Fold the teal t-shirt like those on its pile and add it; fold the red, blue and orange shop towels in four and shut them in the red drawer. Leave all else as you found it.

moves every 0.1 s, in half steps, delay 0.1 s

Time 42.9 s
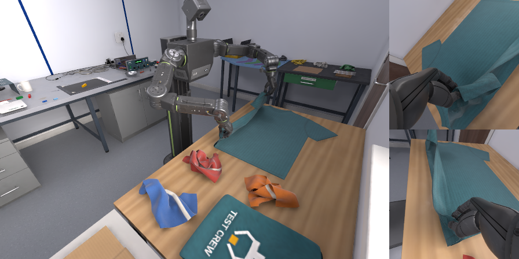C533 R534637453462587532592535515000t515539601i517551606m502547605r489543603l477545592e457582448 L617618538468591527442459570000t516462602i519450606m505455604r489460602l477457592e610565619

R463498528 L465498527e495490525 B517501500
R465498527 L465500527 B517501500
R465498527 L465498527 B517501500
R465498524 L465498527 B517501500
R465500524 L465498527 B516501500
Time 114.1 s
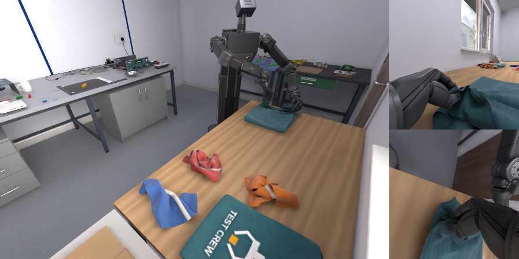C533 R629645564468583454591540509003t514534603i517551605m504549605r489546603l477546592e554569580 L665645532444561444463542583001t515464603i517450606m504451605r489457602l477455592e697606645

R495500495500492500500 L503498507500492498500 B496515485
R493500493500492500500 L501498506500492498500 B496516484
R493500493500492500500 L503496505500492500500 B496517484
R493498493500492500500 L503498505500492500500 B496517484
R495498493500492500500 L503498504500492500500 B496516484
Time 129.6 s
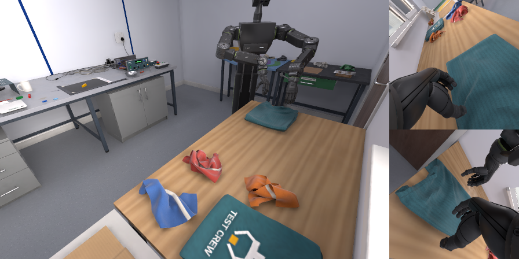C533 R615624560464593497553518417058t512504605i518574605m503575605r489575602l477575592e550562611 L651627531505599513538486592045t513490605i518432605m504432605r489431602l477429592e703556602

R465504461502542480500e494508504
R465506461502542480500i500502500m500502500r500501500e494506504
R465506461502542480500l500502499
R463506461500542480500t500499500i500502500m500502500r500502500
R463506461500542480500
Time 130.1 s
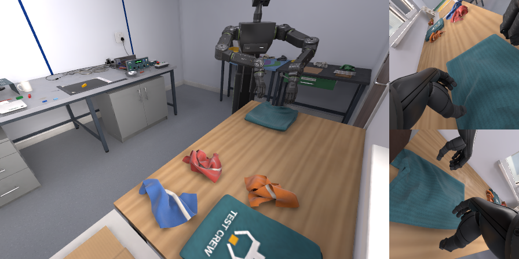C533 R609625552478597508530514406061t512502605i518576606m503576605r489576602l477577591e549564612 L651627531505599513538486592045t513490605i518432605m504432605r489431602l477429592e703556602

R463504461502542480500t500498500r500502500l499503499
R465506461502542480500m500501500
R467504464502540480500
R476502476501530486500
hold
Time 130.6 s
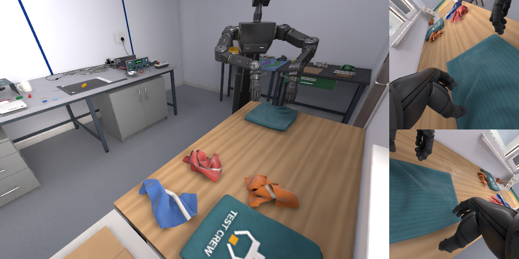C533 R601627543498599514499514401065t512500605i518577606m503578605r489579602l477579590e549567613 L651627531505599513538486592045t513490605i518432605m504432605r489431602l477429592e703556602

R496500498
hold
hold
hold
B503505495
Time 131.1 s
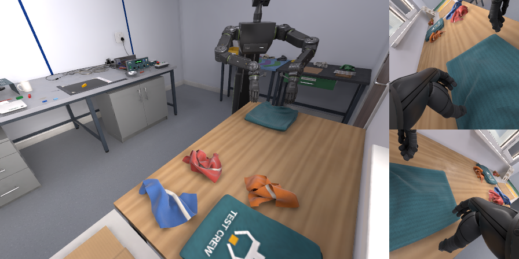C533 R600627542501599514495514401065t512500605i518577606m503578605r489579602l476579590e549567613 L651627531505599513538486592045t513490605i518432605m504432605r489431602l477429592e703556602

B508514486
B514525475
B519534466
B524542459
B528548452
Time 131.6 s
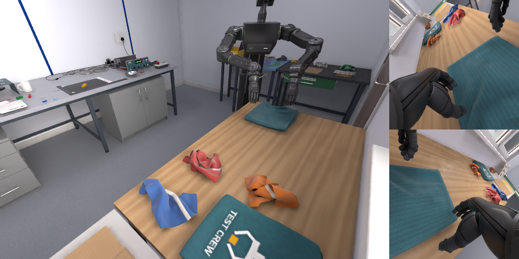C533 R599627536502599514485514402065t512500605i518577606m503578605r489579602l476579590e555567612 L648627520507599512547486587045t513490605i518432605m504432605r489431602l477429592e707556585

B531553447
B533556444
B534557442
B534556443
B532554446
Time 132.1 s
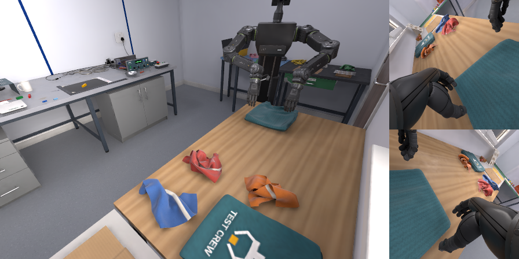C533 R595627525504599513467514407065t512500605i518577606m503578605r489579602l476579590e564567609 L639627501509599511562486577045t513490605i518432605m504432605r489431602l477429592e710556557

B529549451
B525543457
B521535464
B515527473
B509517483
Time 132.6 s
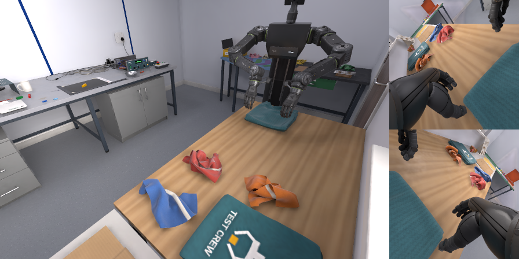C533 R589627516506599513452514413065t512500605i518577606m503578605r489579602l476579590e573567604 L629627485510599509574486566045t513490605i518432605m504432605r489431602l477429592e707556527

B504507493
hold
hold
hold
hold
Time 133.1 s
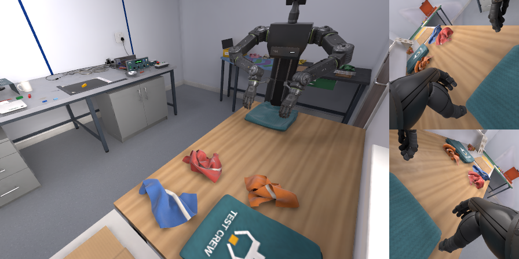C533 R588627516507599512451514414065t512500605i518577606m503578605r489579602l476579590e574567603 L628627484511599509575486564045t513490605i518432605m504432605r489431602l477429592e707556522

hold
hold
hold
L500498504
hold
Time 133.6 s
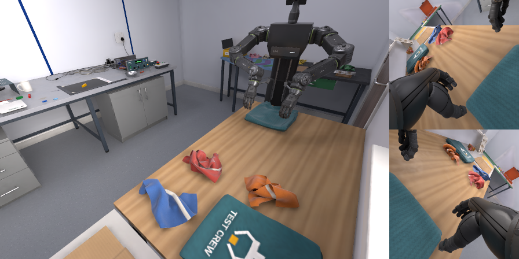C533 R588627516507599512451514414065t512500605i518577606m503578605r489579602l476579590e574567603 L628627483511599509575486564045t513490605i518432605m504432605r489431602l477429592e707556522

hold
R503522505t500501500i500499500m500499500r500498500l500499500 L502522503
R506544506502502499500t500503500r500497500l500498501 L503544505502498499500t500501500i500499500m500499500r500499500l500499500
R507560507t501511501i499495501m500497500 L504560507
R506560506503502498500t500503500i500497500m500496500r500497500l500499500 L502560508502498496500r500499500
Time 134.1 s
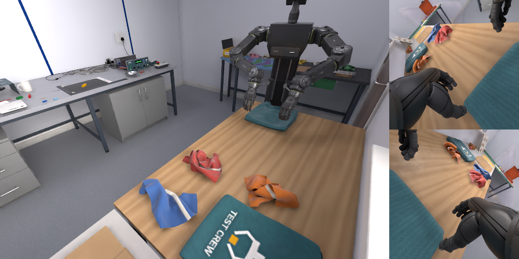C533 R589632516507599513450515414062t513502605i518576606m503577605r489577602l477577591e575568603 L628632484511599510575485565046t513490605i518431605m504431605r489431602l477429592e706557523

R507558507t500502500i500499500m500499500 L504558507t500501500m500499500
R504552507503502498500t500507500i500496500m500498500r500497500l500498500 L502552508501498497500t500501500i500499500m500499500r500499500l500499500
R504548507t500500499i500498500m500497500 L504550507501498497500t500501500
R505544504502502499500t500502500r500497500l500498501 L503544505501498497500t500501500i500499500m500499500r500499500
R503542505502502499500t500498499i500501499 L502540503502498496500t500501500
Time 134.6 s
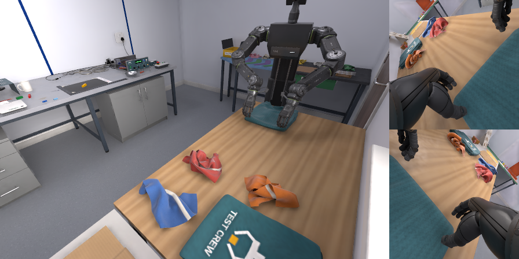C533 R590644517509598515450518415050t513509605i518571606m503573605r489573602l477574591e580574602 L628644484513598511574483565048t512491605i518430605m504430605r489430602l477427592e702565525

R502536503502504499500t500504500i500500499 L502536503
R502532503t501514498i500494499m500496499l500499500 L500532504502498499500
R502530503t500499500i500499500m500499500l500501499 L502530503
R502524503500500500500l500501499 L502524503
R501518502l500500499 L501518502
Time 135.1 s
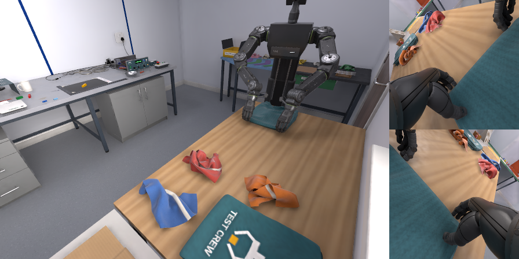C533 R590652517510598516448519417043t513514604i518569605m503570605r489571602l477573592e584578601 L629652485514598513573481566049t512492605i518430605m503430605r489430602l477427592e697570529

R499510503t499496500l500499500 L500510504
Rt500497500
hold
Rt500498500 Li500499500
Rt500502500i500498500m500498500r500498500l500498500 Lt500498500i500501500m500502500r500501500l500502500
Rt500507500i500496500r500494500l500494500 L502500503t501494500i500504500r500506500l500507500
R502500503t501515499i500492500m500496500 Lt501485499i500508500m500504500
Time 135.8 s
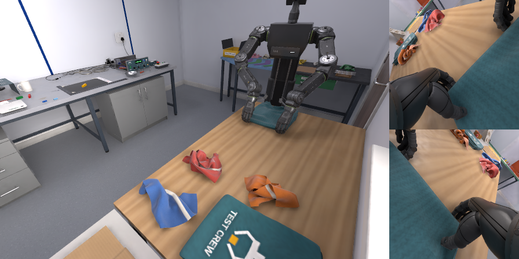C533 R590653517510598516448519416049t513508604i518570605m503570605r489570602l477571591e585579600 L628654485514598513573481566049t512491605i518430605m503431605r489430602l477429592e696571530

Rt502524496i500488499m500493499r500495500l500495500 Lt502477496i500513499m500506499r500505500l500504500
R502500503t500499500i500501500m500498500r500501500l500501500 Lt500501500i500500501m500502500r500499500l500498500
Rt500502500i500497500m500497500r500497500l500497500 L502498503t499509500i500496500
R502498503t500502500i500496500m500497500r500494500l500495500 L503498505t499511501i500497500m500500501r501500500l501500500
R504498507t500503500i500496500m500497500r500495500l500496500 L506498506t499507501i500499500r500501500l500501500
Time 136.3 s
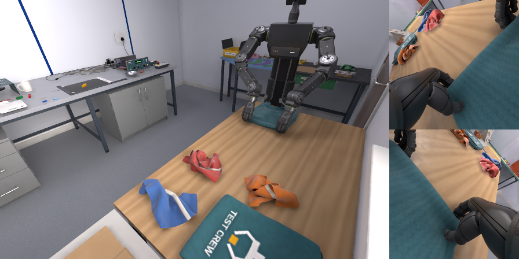C533 R590654518510598516448519417032t513520604i518563605m503565605r489565602l477566592e585579600 L629654485514598513573481566035t513483604i518436605m504435605r489434602l477432592e696571530

R505498509t500498500i499500500r500499500l500499500 L507498507t500500501i500502500m500503500r500503500l500502500
R504500510t499494501i500503500r500502500l500502500 L508498509t500494500m500501500r500506500l500506500
R504500510t499496501i500501500m500498500r501500500l501500500e497496499 L508498509t501483497i500507499m500503499
R505498509t499497501r500499500l500499500 L508498509t502476494i500512498m500506499r500505500l500505500
R505498509t500505500i500497500m500499500r500495500l500495500 L508498509t502477493i500512497m500508498r500504500l500504500e502494496
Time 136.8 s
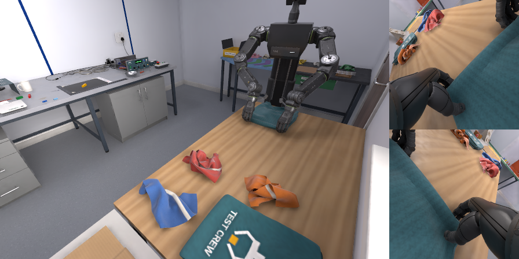C533 R591654519510598516448519416030t513519604i518561605m503561605r490561602l477563592e584579601 L630654486514598513573481566027t513478604i518440605m504438605r490440602l477438592e699571529

R506498510t501514497i500492499m500497499r500495500l500495500 L507498507t501484495i499510498m500507499r500505500l500505500
R506500510t502522492i500488497m500494498r500495500l500496500 L507500507t501489496i499509498m500506499r500505500l500505500
R506500510t502521492i500488497m500493498r500496500l500497500 L507500507m500505499r500505500l500504500
R504500510i500491498m500495499l500497500 L508500509t501489496i500509498m500505499r500505500l500504500
R502500508t501510497m500496500r500497500l500497500 Li500509498
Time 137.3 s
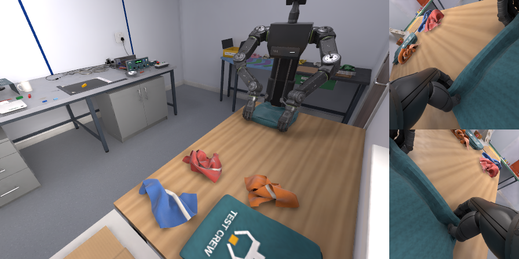C533 R592654520510598516448519416006t514535600i518552604m503556603r489556603l477557592e583579602 L631654487514598513573481566007t514466601i517447604m503446604r490445603l477445592e700570528

R504500507i499492498r500497500l500497500 L506500506t501488495i500510497m500505499r500504499l500503500
Rt501511496i499491498m500496500r500496499l500497500 L505500504t500489496i500509497
Rt501509497l500497500 L505500504t500493498i500508498m500503500r500503499l500502500
Rt500505499i500493499m500498500r500496500l500497500 Lt499497499i500505499m500502500r500503500
Rt500506498i500492498m500497500l500497500 Lt499495499i500506499r500503500l500502500
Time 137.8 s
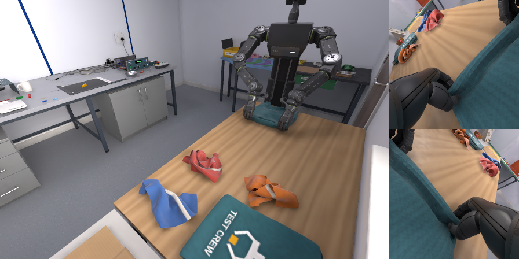C533 R592653521510598516448519416004t514536601i517552605m503553604r489552602l477553592e582579603 L631653487514598513573481566006t514466602i518448604m503448604r489449602l477449592e701569528

Rt500508497m500497499r500496500 Lt500488495i499510497m500505498r500503500
Rt501510496i499491497m500496499 Lt501486494i499511496
Rt501514494i499489496m500495498l500499500 Lt501485493i499512496m500505498r500503499
Rt501515493i499488496
Ri500488496 Lt501485493
Li500512496m501505498l500501500
Rt501515493r501497499l500499500
Rm501495498
Ri499487495 Lr501503499
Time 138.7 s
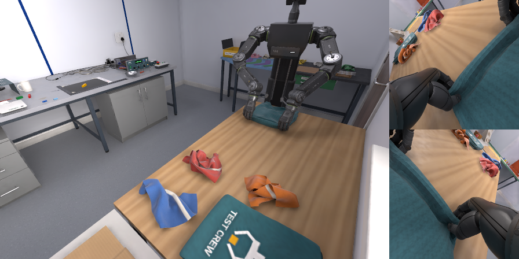C533 R592653521510598516448519416003t514536602i517552605m504551604r489549603l476548592e582579603 L632653487514598513573481566005t515466602i517448605m504449604r489451603l477452592e701569528

Rr500497499
Lt501485494
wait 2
Re507512503 Lt501484493i500513496m500506499
Re515530512 Ll500501500
Re525548518 Lm500506498r500503500
Re534556521 Lt500483492i499514495m500506497r500504500l500501500
Re541558522 Ll500501500
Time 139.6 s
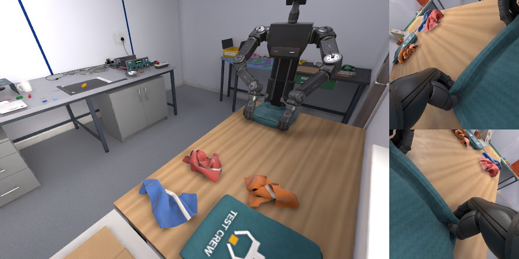C533 R592653521510598516449519416003t514536602i517552605m504551604r489549603l476548592e584583605 L632653487514598513573481566005t515466602i518449605m503449605r489451603l477452592e701569527

Re548556517
Re553552514
Re558548511
R501496506498500501500e548540513 L503496505498500501500
R502484508493500504500e522526517 L504482507494500506500
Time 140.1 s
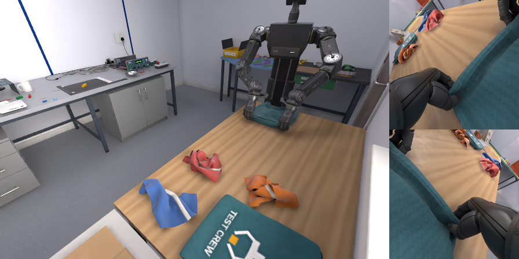C533 R592653521510598516449519416003t514536602i517552605m504551604r489549603l476548592e593594608 L632653487514598513573481566004t515466602i518449605m503450605r489452603l477453592e701569527

R505470509488500507500 L508468509492500510500
R504458510487500510500 L508458509490500511500
R506454510487500510500e479502522 L508452509488500512500
R505450509486500508500 L506448510488500512500
R506450510486500508500 L507448512489500513500
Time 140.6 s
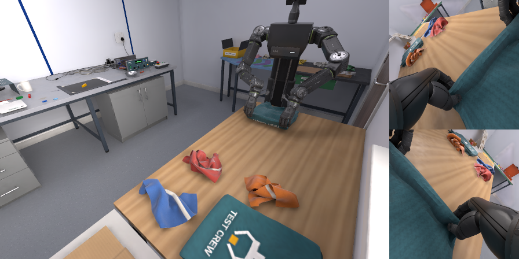C533 R593646522505600508448510415003t514536602i517552605m504551604r489549603l476548592e593598615 L633646488507600506574490567004t515466603i518450605m503451604r489453603l477453592e711565524

R506448510486500508500 L507448512491500512500
R507446512486500508500 L509446511488500512500
R509444511485500509500 L509442511487500513500e541480494
R509440511484500512500 L510438513485500514500
R508436514483500515500 L510436513485500514500
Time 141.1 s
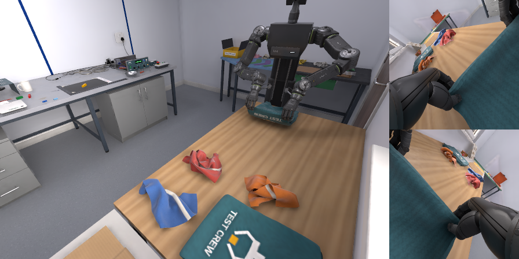C533 R594636523499600499448499415003t514536602i517552605m504551604r489549603l476548592e590599618 L634636490499600498574502567004t515466602i518450605m503451604r489453603l477453592e719562523

R509434515483500515500t501515493 L511434514485500514500
R511432514484500512500 L511432514483500515500
R511430514484500512500e486496508 L511430514483500515500
R515428512482500513500e509510506 L511430514483500515500
R515426512483500515500e575548511 L511428514484500512500
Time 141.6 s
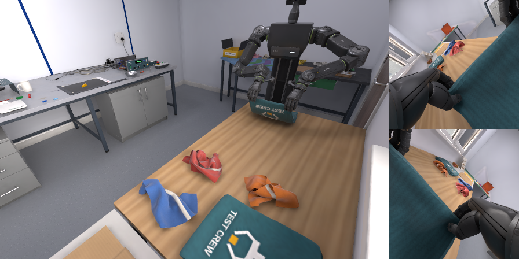C533 R596622525489599487449483416003t514536602i517552605m504551604r489549603l476548592e588599622 L636622492489598486573517566003t515466602i518450605m503451604r489453603l477453592e729559523

R511428514483500515500e611562509 L511428514484500512500
R506432517485502514500e606552508 L511428514485500514500
R503434517483502515500e572530503 L510428513483500515500
R504434514483502515500e544516499 L506430513483500515500
R503434512483502515500e524508497 L505434511482500513500
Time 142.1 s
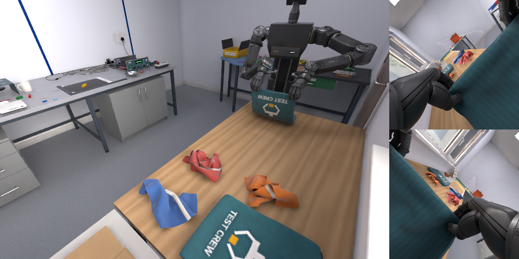C533 R598607527480595475451468419003t514536602i517552605m504551604r489549603l476548592e604608624 L638607494479594475570532563003t515466602i518450605m503451604r489453603l477453592e737556524

R505434511483500515500e511502495 L505434511482500513500
R506434510482500516500 L506434510483500515500
R506434510482500516500 L506434510483500515500
R506436510482500516500 L506436510483500515500e519488505
R505436509483500515500 L505436509482500513500
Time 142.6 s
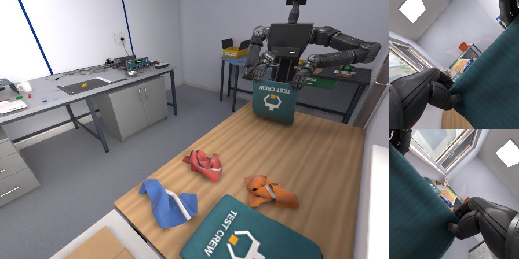C533 R599591529469587462456451425003t514536602i517552605m504551604r489549603l476548592e607609623 L639591496469587462566549558003t515466602i518450605m503451604r489453603l477453592e743554525

R505436509482500513500 L505436509481500514500
R505438509482500513500 L502436508482500516500
R505438509482500513500 L504438507482500516500
R502440508482500516500 L504440507483500515500
R501440506482500516500 L502442508482500513500
